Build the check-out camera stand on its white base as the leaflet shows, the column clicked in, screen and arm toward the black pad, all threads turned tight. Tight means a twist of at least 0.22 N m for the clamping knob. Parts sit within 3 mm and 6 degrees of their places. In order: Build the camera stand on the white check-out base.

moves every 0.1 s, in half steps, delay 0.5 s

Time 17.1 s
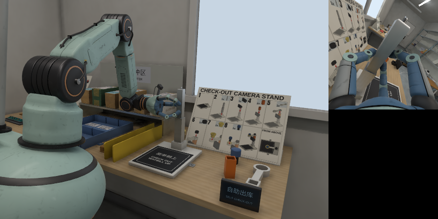C513 R517554494590499457457497410029t500473647i517511645m482511644e453475486

R499494498t500509497m502496499
R499490498t500508497i501496499m500497499
R499486498t500507498i504498501m498498501
R499486498t500506498i506498502m498499501
R500486500m499499500
R500488500i503498500
R499488498t500506498m501499499
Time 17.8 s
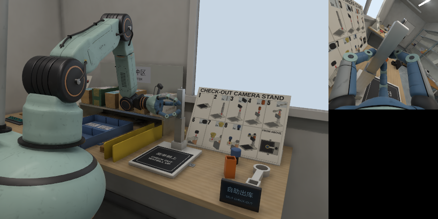C513 R517553494590498457457497410027t500473647i515511644m483510644e453475486

R499488498500498500500i501498499
R499488498t500508498i498496499m504497499
R499486498t500510497i496495498m506496498
R500486500i496495498m506496497
R500488500i500496499m503497498
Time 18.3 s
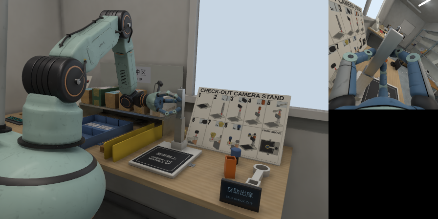C513 R517550494590498457457497410031t500473647i519512645m481511645e453472484

R499488498t500506497i506498501m498499500
Rt500505498i508499502m496499501
R499500498t500504498i507500502m496500501
R500506500t500507498i501498500m500498500
R500510500t500510497i494495498m505496498
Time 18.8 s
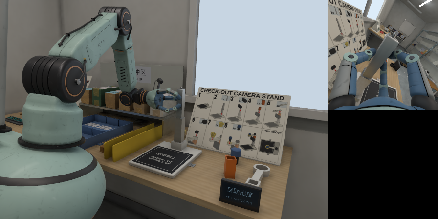C513 R517547494591499458458497409026t500473647i514511644m484511644e452469483

R499512498t500513495i490493495m509494496
R499514498t500512496i491493496m506494497
R500498500t500510496i498496498m500497499
Rt500509497i501496500m497497500
Ri503496500
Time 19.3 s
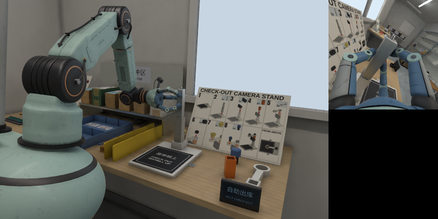C513 R517547494591498458458497409029t500473647i518511645m484511644e452470483

Rm500495500
hold
hold
Rt500514495i498492498m504493497
R499498498t500524488i486485490m516486488
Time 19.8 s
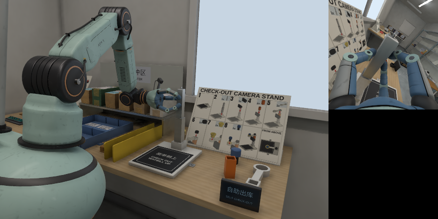C513 R517547494591499458458497409026t500473647i515511644m485511644e452470483

Rt500533481i475479480m527480477
Rm525480478
Rt500534480i481480482m518480483
R497500500t500533482i487479486m512480487
R497504500
R497506500
R498508501t500533481i487479486m510479487
R498512501
R498514501i488478486m509479488
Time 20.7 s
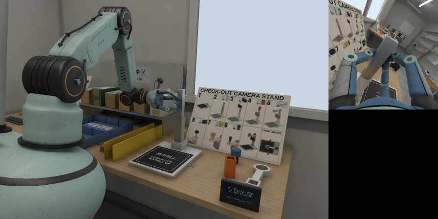C513 R517547494591498458458497409017t500474646i507510641m494510640e452470483

R498516501
R498518501t500532482i479483481m516483484
hold
hold
R497514500t500531483i480483482m513483485
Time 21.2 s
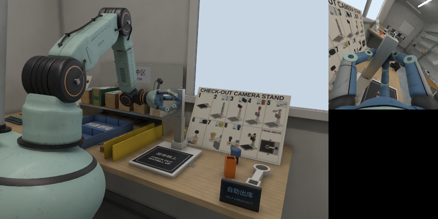C513 R517547494591497458458498409017t500474646i508510642m496510640e453471484

hold
R497512500
R497504500
R497498500
R497496500
R497494500
Rm515483484
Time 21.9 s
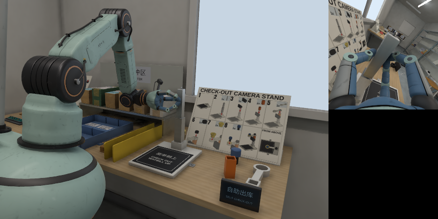C513 R517548494591497458458499409017t500474646i508510642m498510640e453471484

Rm516483484
hold
hold
hold
hold
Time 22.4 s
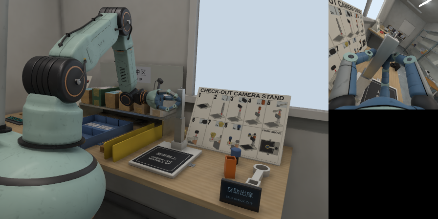C513 R517547494591499458458497409017t500475646i506511641m496511640e452470483

hold
R497500500t500517493i490490492m509491493
R497502500t500501500i499500500m501500500
R497504500t500498500i502501500m498501500
Rt500496500i503502500m496502500
R500502500t500490500i513506502m486506503
R500500500t500483499i521508504m478508505
R500498500t500489500i521507504m478507505
Rt500497500i515504503m484504504
Rm491502502
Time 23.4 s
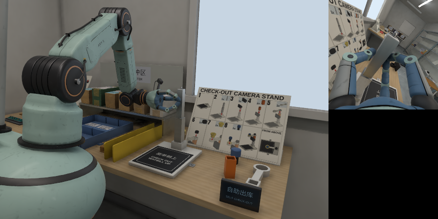C513 R517548494591498458458497409022t500471647i509512642m494512640e452470483

Rt500502500i504501500m495501501
R497500502i502500500
R482500509m498500500
R465502516
R450502523
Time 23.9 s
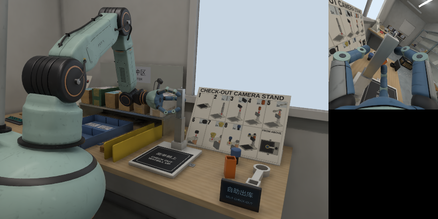C513 R517548494591498458458497409061t500459647i532520647m469519646e452470483

R444500525t500506500i495497500m505497500
R449498516t500512500i490494500m510494500
R454496502500502500500t500512500i490494500m510494500
R442490483502510503500t500508498i490494497m510494497
R426486465504520509500t500503500i497498500m503498500
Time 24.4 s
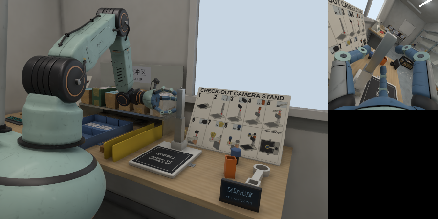C513 R510548497591498458458497409063t500460647i534520647m466520647e448471485

R427486443509536516500t500509497i489494496m511494496
R437490427516552521500t500499501i502501501m499501501
R460494420520560523500t500498501i502501501
R485500424521562522500i505503502m495503502
R502504423524564519500
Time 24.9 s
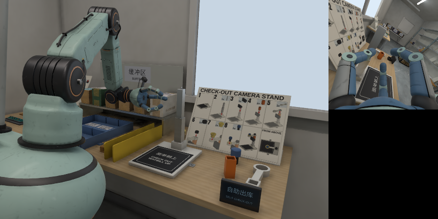C513 R493546495588502452452497412036t500473646i522513645m478513645e439468485

R516506425526564515500
R527510427528564511500
R535512431530562510500
R541512432530562507500
R545514434531560502500
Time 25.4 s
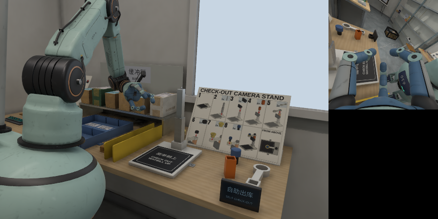C513 R483546474550528418415498448037t500473647i523513646m477513646e446457476

R549516433530562497500
R552516436528560494500
R555516436528560491500
R554516439528560487500
R555516441527560482500
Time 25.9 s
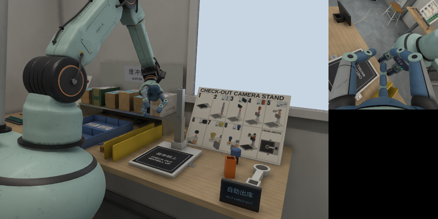C513 R491550454496554416400498504037t500473647i523513646m477513646e463449460

R557518442526560481500
R557520442522560479500
R558520444519560476500
R556520445515560474500
R557520447511560472500
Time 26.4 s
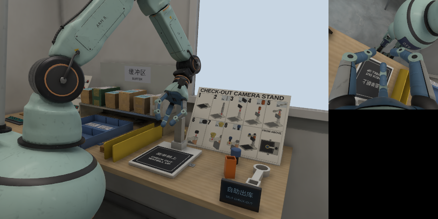C513 R504555438461576447419499558037t500473647i523513646m477513646e476445442

R557520449508560471500
R557520452507560470500
R555520453503558468500
R558522454499558468500
R568526451496560471500
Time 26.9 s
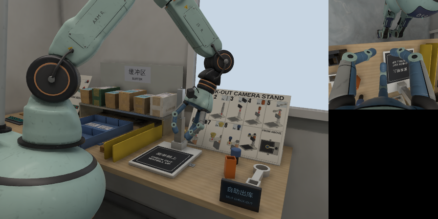C513 R520561424461591485464500593037t500473647i523513646m477513646e483443426

R576530448494556472500
R577532449493542478500
R570530457494528485500
R556528468496516491500
R540524480496506495500
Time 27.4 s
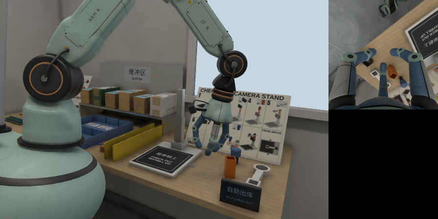C513 R538568411486599503521501598037t500473647i523513646m477513646e486444416

R522524489
R506524495
R500516500
R498508501500500500500
R500502500
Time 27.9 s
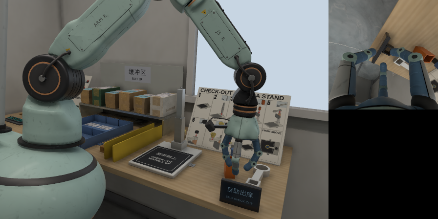C513 R555576400498600500545501589037t500473647i523513646m477513646e496451411

hold
hold
hold
R503514500
R503526500502500499500
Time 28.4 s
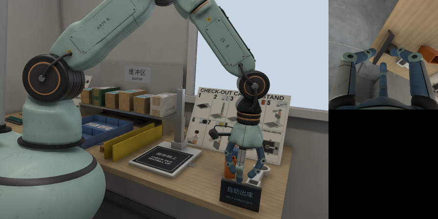C513 R556580400498600500545501589037t500473647i523513646m477513646e498454411

R503532500
R500530500t500506500i496497500m504497500
R500522500t500512500i490494500m510494500
R500514500t500512500
R500508500t500505500i493496500m507496500
R500504500t500506497i492495496m508495496
R500504500t500515492i483490489m517490489
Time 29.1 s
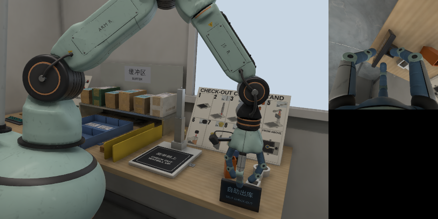C513 R556585400499600500545500589037t500473647i523513646m477513646e501457410

Rt500523486i476485481m524485481
R500502500i481486485m519485485
Rt500524486i486485488m514485488
hold
Rt500523487i487484489m513484489
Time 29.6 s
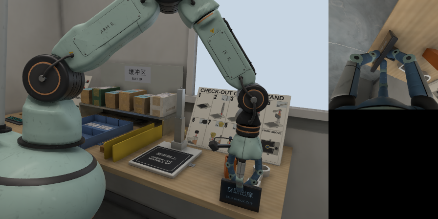C513 R556588400499600500545500589014t500484646i512508645m488508646e502459410

R500498500
R500484500t500522487i488483488m513483488
R498468501
R496456508i489483488m512483488
R494450515t500522487i482486485m518486485
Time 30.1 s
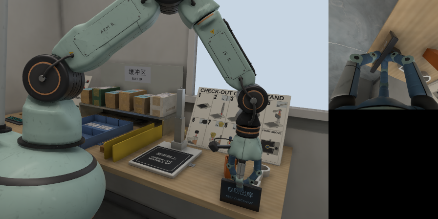C513 R556588400499600500545500589006t500485645i506507642m494507642e502459410

R487434530
R480420543
R474410552500502500500
R472404556
R470406560501502502500
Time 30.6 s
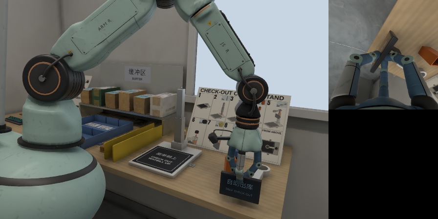C513 R556580401499600500545500589006t500485646i506507642m494507643e497453411

R469404566501504502500
R468408567
R468412567
R469412571501502502500
R467414572500504503500
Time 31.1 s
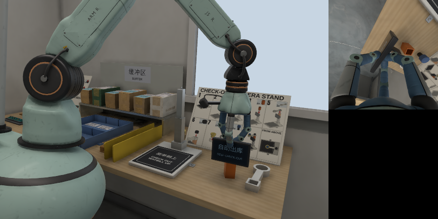C513 R549556415500600500546500589006t500485646i505507642m494507643e480440418

R463416578
R463420580498502501500
R461426582
R461430587500500503500
R457440590
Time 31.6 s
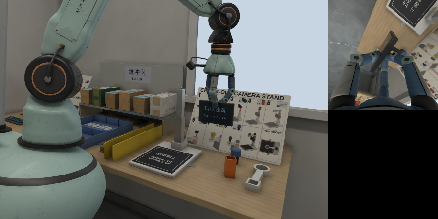C513 R540531434499600500549501587006t500485646i505507642m494507643e463431422

R457446595500500503500
R455460596498500504500
R453474601
R458498594
R461518584
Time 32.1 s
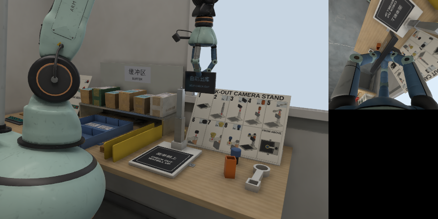C513 R529511457498600498550503587006t500485646i505507642m494507643e452428425

R471530562
R481536542
R491536522
R498530507
R500518500
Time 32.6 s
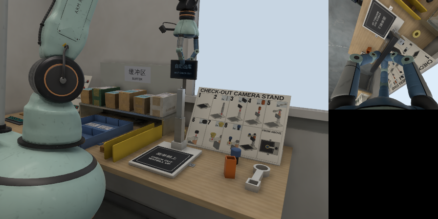C513 R517507483497600496550505587006t500485646i505507642m494507643e452430431

R500508500
R500502500
hold
hold
R500500500
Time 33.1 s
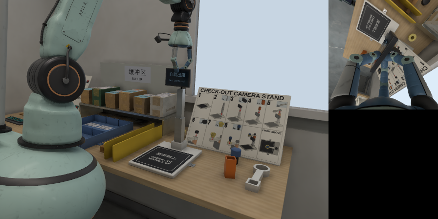C513 R514515488497600497550504587006t500485646i505507642m494507643e454431434

R500504500
R500508500
R500510500
R500508500
R500506500
R500508500
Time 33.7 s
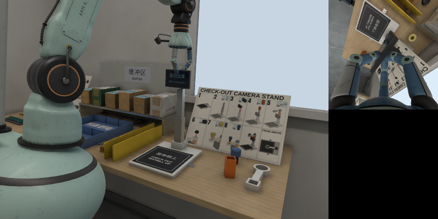C513 R514516488497600497550504587006t500485646i505507642m494507643e454431434

R500508500
R500508500
R500508500
R500506500
R500504500
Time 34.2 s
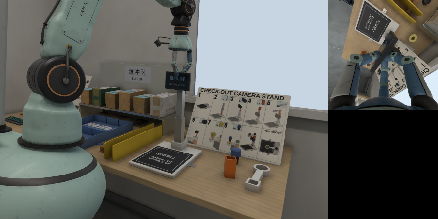C513 R514519488497600497549504587006t500485646i505507642m494507643e454431434

R500504500
hold
hold
R500520500
R500542500
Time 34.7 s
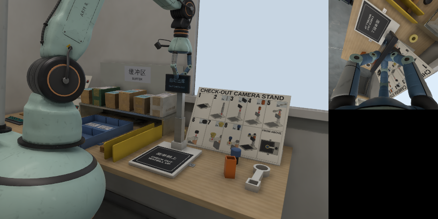C513 R514521488497600497549504587006t500485646i505507642m494507643e455432435

R500554500
R500556500
R500558500
R500560500
R500558500
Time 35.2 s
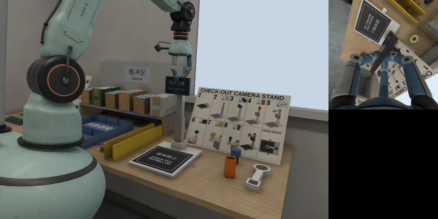C513 R514526488497600497550504587006t500485646i505507642m494507643e456432436

R500556500
R500546500
R500534500
R500518500
hold
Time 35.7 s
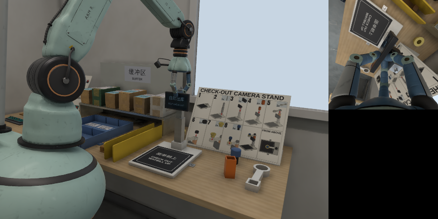C513 R514542488497600497549504587006t500485646i505507642m494507643e460436440

Rt500522488
hold
Rt500517492i487489490m513489490
R500504500t500506497i495496497m505496497
Rt500499500i501501500m499501500
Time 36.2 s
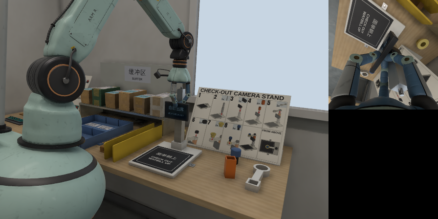C513 R514549488497600497549504587006t500485646i505507642m495507642e463438442

Rt500497499i503502500m497502500
R501502502t500496499i504503500m496503500
Rt500492500i510504502m490504502
Rt500492501i511504503m489504503
Rt500496501i511503503m490503503
hold
R500496500t500501500m496501501
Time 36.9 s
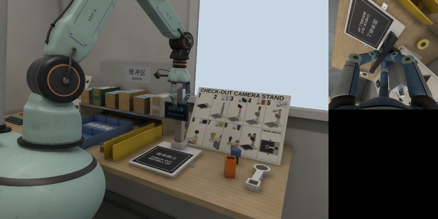C513 R514550488497600497549504587011t500481646i508508643m492508643e463438442

R500480500m498500501
R500458500i501500501
R500434500
R499420498t500494500i506503500m494503500
R500424497t500491500i508504500m492505500
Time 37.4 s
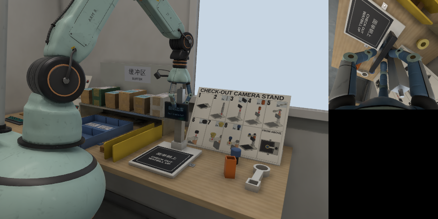C513 R514550488497600497549504587032t500474647i520512646m480512646e463438442

R506434491i507504500m493504500
R517448472500502500500
R529462453500506500500
R545482434502516499500
R558504421502528496500
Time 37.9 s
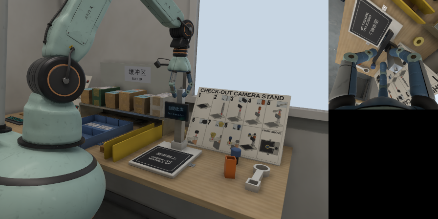C513 R514534488497600497549504587039t500472646i524514646m476514647e457433437

R564530419500540497500
R568550421500550497500
R570566427500556497500
R567576437499558498500
R563584445499556498500
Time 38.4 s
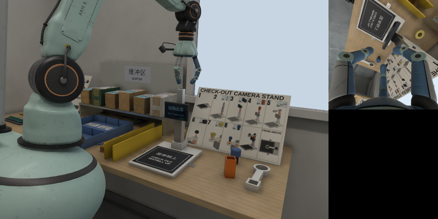C513 R522524476498600499557502582052t500466646i530517647m471517647e456431431

R561590449499556498500
R561596451499558498500
R556596458499554498500
R551592464500546497500
R546590471500536497500
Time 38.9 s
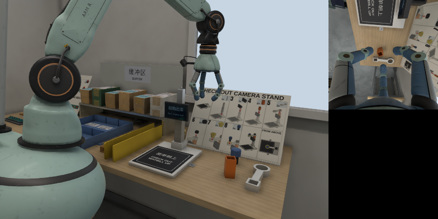C513 R540540456498600500589501545052t500466646i530517647m471517647e471437430

R536578478499522498500
R526566485499510498500
R514548495500504497500
R503536498
R500520500
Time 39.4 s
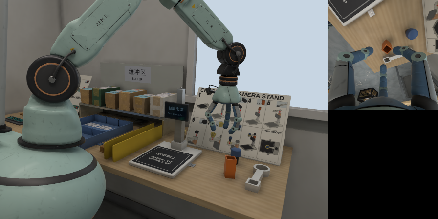C513 R555565444498600500600502498052t500466646i530517647m471517647e491451430

R500508500
hold
hold
hold
R501514502
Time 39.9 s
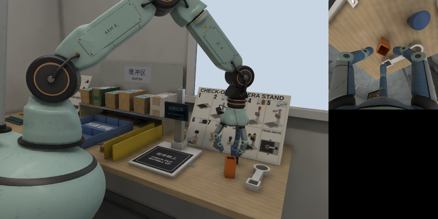C513 R560580441499600500600501490052t500466646i530517647m471517647e498458430

R501528502500498500500
R500532500
R500530500t500505500i496498500m505497500
R500522500
R500516500t500505500i496498500
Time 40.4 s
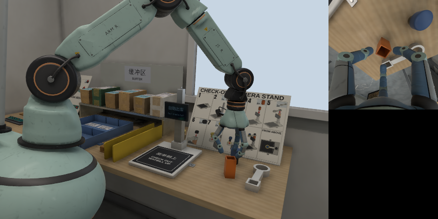C513 R560581441500600500600500490052t500466646i530517647m471517647e498459431

R500510500t500505500i496498500m504498500
R500506500t500501500i498499500m502499500
Rt500504499i493496498m507496498
Rt500507497i489494495m511493495
Rt500510496i486492494m514492494
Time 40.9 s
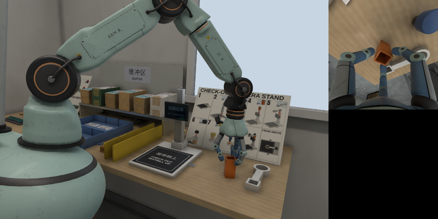C513 R560588442499600500600501491043t500471646i526515647m475514647e501463431

hold
R500498500
R500482500i488495495
R500462500
R496446505500502500500m513495495
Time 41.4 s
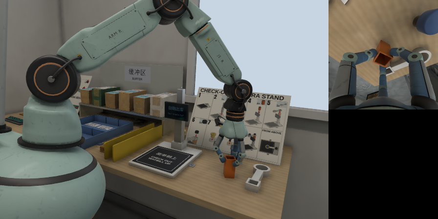C513 R560589442499600500600501491034t500476645i523512646m478511646e501464431

R491434512500506500500
R484416519500520500500
R479400526498536501500
R476392531498546501500
R474392535501546502500
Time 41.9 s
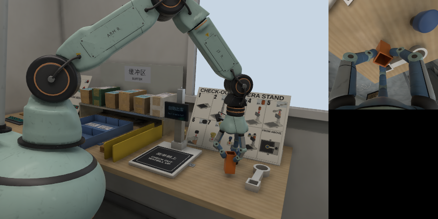C513 R560582442500600500600500491034t500476645i523512646m478511646e498459431

R470390540501538502500
R467394542500524500500
R464398545498512501500
R462400549
R460406553
